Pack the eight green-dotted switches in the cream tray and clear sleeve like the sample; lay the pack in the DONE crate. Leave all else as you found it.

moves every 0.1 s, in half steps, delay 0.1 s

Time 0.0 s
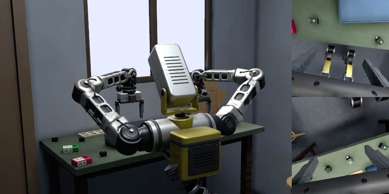C509 R567600692500600500410500455110e628547654 L480593662500600500590500544110e435550606

hold
R515502489501508496500
R538502472504522490500
R568506457505538488500
R596510447508554488500
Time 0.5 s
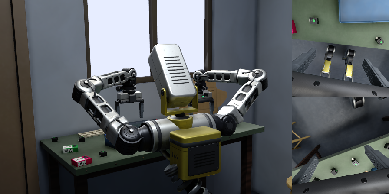C509 R572600688505600502406505466110e631548652 L479593662500600500590500544110e435550606

R592514451507554493500
R568514467503540497500
R551514479501530499500e539582495
R547514480501528499500e532572491
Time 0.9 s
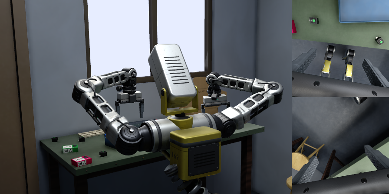C509 R589603680509600503400509499110e645562644 L480593662500600500590500544110e435550606

R546514479501528499500e527542470
R550516477501530501500e523498429
R554522476500534503500e517462394
R557526473502536504500e509460385
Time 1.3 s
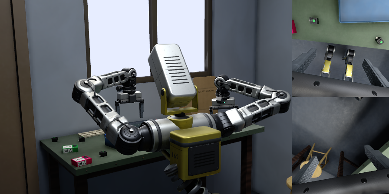C509 R600606675509600503403508521110e651571636 L479593662500600500590500545110e435550606

R557528473500536506500e504476394
R562538467500542508500e500494395
R563546463499544510500e500514401
R548542468500536508500e497518425
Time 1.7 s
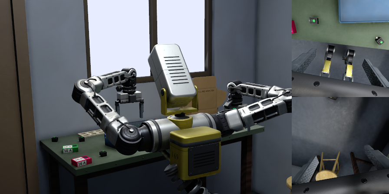C509 R613614668504600501413503549110e652566612 L479593662500600500590500544110e435550606

R528530477499524507500
R513516488
hold
hold
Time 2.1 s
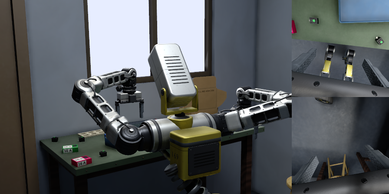C509 R618619664499600500421499562110e651568600 L480593662500600500590500545110e435550606

hold
R500494500 L500496500
R500482500e499484501 L500484500e500484500
R500468500e499466501 L500466500e500466500
R500456500e499456501 L500454500e500456500
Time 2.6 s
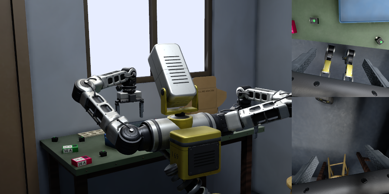C509 R618618664500600500421500561110e651567600 L479592662500600500590500545110e435549606

R499448499e499456501 L500446500e503454500
R500450500e499458501 L500452500e503456500
R500456500e501460501 L501458499e500460500
R500460500e501458501 L500460500e500460500
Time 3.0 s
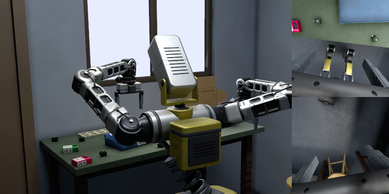C509 R618607664500600500421500561110e651558600 L479581662500600500590500545110e436539606

R500462500e500458500 L500460500e500458500
R500462500e500458500 L500460500e500458500
R500462500e500458500 L500464500e499460501
R500472500e500462500 L500474500e497464500
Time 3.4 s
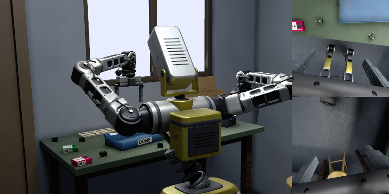C509 R618598664500600500421500561110e651549600 L480572662500600500590500544110e436530606

L500488500
hold
hold
hold
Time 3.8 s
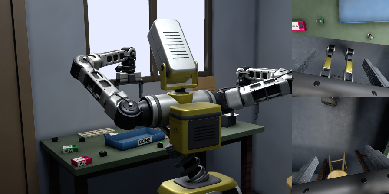C509 R618595664500600500421500561110e651544600 L480569662500600500590500544110e435525606

R500498500
B501500499
B507500491
B519500477
B533499461
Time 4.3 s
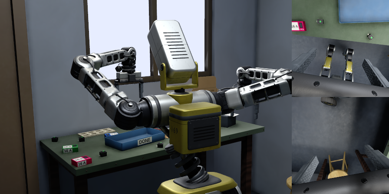C509 R618595664500600500422500562110e651544600 L480568663500600500590500544110e435525608

R500500503 L500502506 B546498448
R501500501500502500500 B554497437
B559496431
B559496430
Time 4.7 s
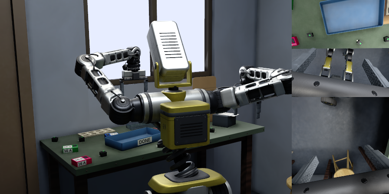C509 R623595668500600501432500573110e646544599 L486569688500600500595500530110e434525639

B557496433
B550497440
B541498451
B529499465
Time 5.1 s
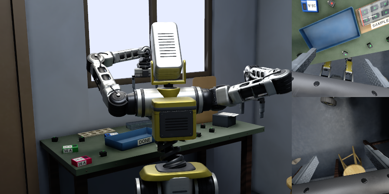C509 R631595673500600500450500586110e638544601 L502569722500600500600500508110e441525689

B516500481
R499500499
L497498497
hold
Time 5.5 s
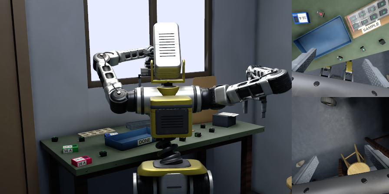C509 R633595674500600500454500589110e637544601 L506569729500600500600500503110e443525696

hold
hold
hold
L482494508500486500500
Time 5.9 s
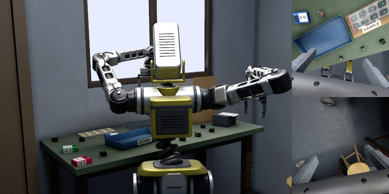C509 R633595673500600501454500589110e637544601 L506569728500600500600500504110e443525696

L461492516500472500500
L438504528500456500500
L421520534500444500500
L413532537500436500500
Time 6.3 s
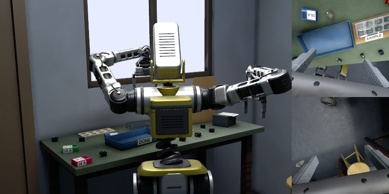C509 R633595673500600501454500589110e637544601 L496569733500600500596500528110e438526694

L413536537500436500500e455516478
L413540537500436500500e459516480
L414544536500436500500e462520485
L413548537501436501500
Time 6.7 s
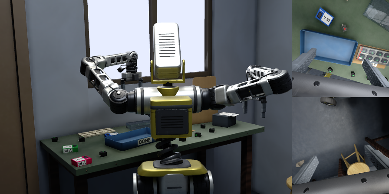C509 R633595673500600501454499589110e637544601 L477577741501600500572500570110e428530690

L413552537501436501500
L413554537500436500500
L414556539500436500500
L413560537500436500500
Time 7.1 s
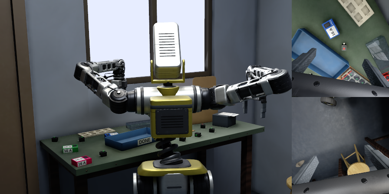C509 R633595673500600501454500589110e637544601 L458588749501600500531500595110e421536688

L413564537500436500500e487526502
L413568537501438501500
L416574537501438501500
L417582536500440500500
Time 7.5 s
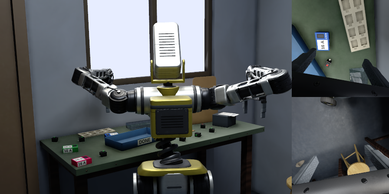C509 R633595673500600501454499589110e637544601 L439603757500600500483500599110e418542688

L424586534500444500500
L438584528501454501500
L456578519501466501500
L474564511500482500500
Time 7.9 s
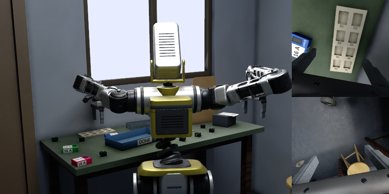C509 R633595673500600501454499589110e637544601 L424621764500600500447500585110e418552692

L489546506500492500500
L497524503
hold
hold
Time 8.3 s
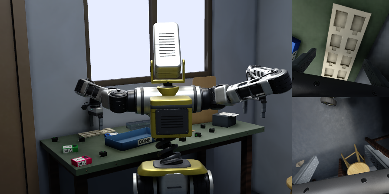C509 R633595673500600501454500589110e637544601 L421629765500600500442500581110e420558695

hold
hold
hold
L501498499
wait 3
L500514503
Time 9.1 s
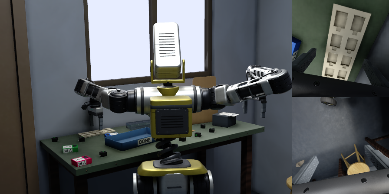C509 R633595673500600501454500589110e637544601 L422629765500600500442500581110e419557695

L500528506
L500534506
L500532503
L500528500
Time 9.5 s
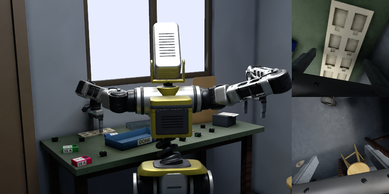C509 R633595673500600501454500589110e637544601 L422635766500600500442500581110e421561696

L500520500
L500510500
hold
hold
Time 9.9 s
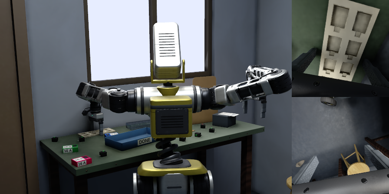C509 R633595673500600501454500589110e637544601 L422638766500600500442500581110e421562697

L500500500500500500467
hold
hold
hold
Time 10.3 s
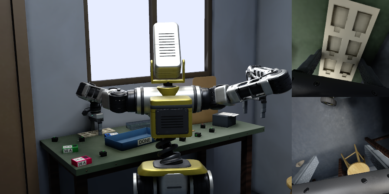C509 R633595673500600501454500589110e637544601 L422638766500600500442500581083e421562697

hold
L500500500500500500492
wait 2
L500476497e498478496
L501452490500494500500e489466488
L502440467500478500500e465466461
L502442440500462500500e446472441
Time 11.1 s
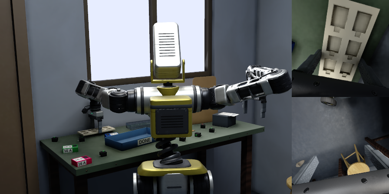C509 R633595673500600501454500589110e637544601 L422632764500600500439500579083e417557693

L503452425500454500500e444470428
L505468419500452500500e448484426
L507482417499450499500e451504426
L505486416499448499500
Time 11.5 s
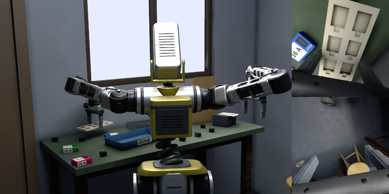C509 R633595673500600500454500589110e637544601 L423623748500600501416499554083e406554677

L505490416499448499500
L504494418497448500500
L505498419497448500500
L505502419500450500500
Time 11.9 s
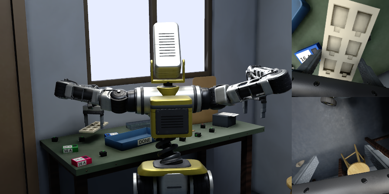C509 R633595673500600500454500589110e637544601 L424621732500600500403500523083e400556665

L504506418500450500500
L504508418499448499500
L505512419499448499500
L505518419500450500500
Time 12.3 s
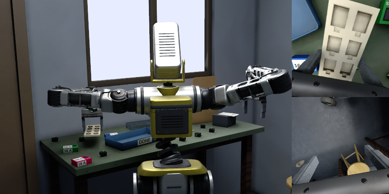C509 R633595673500600500454500589110e637544601 L425622712500600500402500480083e395566644

L504526423499454501500
L503534433497460500500
L503536455499472499500
L503534476500484500500
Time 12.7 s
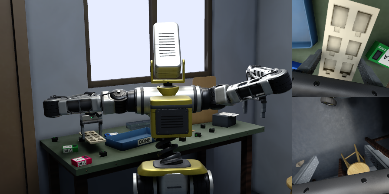C509 R633595673500600501454500589110e637544601 L426627698500600500412500453083e395572633

L501520490
hold
L500500500
hold
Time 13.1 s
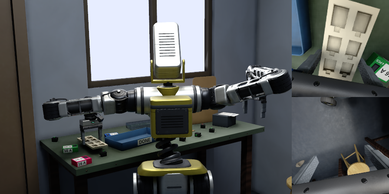C509 R633595673500600501454500589110e637544601 L426632695500600500416500447083e396574629

hold
L499508501499500499500
L499518504
L499522504
L499520501
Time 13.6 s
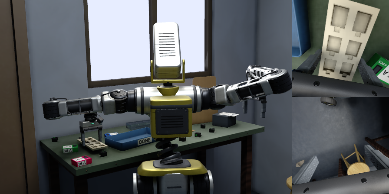C509 R633595673500600501454500589110e637544601 L426635695500600499415500447083e395573630

L500518500
L500516500
L500510500
L500502500
